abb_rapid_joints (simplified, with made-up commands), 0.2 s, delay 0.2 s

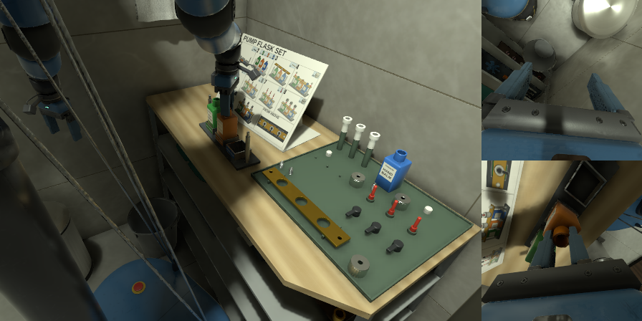R joints -36 32 42 1 -74 -79, 498 94 850, -1 1 -100, -90 -43 0, 26. L joints 78 -3 71 0 -68 -60, 144 511 743, 0 0 -100, -30 95 0, 94. Torso joints 819. Base. Camera -111 -480 1290, 61 51 -61, 66 -75 2
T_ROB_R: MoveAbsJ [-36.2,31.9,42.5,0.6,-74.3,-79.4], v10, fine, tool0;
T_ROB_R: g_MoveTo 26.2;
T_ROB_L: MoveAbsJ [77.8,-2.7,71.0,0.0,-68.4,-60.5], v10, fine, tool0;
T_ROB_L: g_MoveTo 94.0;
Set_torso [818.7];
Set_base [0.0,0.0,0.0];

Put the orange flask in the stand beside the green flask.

T_ROB_R: MoveAbsJ [-36.5,32.3,40.8,0.3,-72.9,-79.1], v40, fine, tool0;
T_ROB_R: g_MoveTo 16.2;
T_ROB_L: MoveAbsJ [77.8,-2.6,70.9,0.0,-68.4,-60.5], v10, fine, tool0;
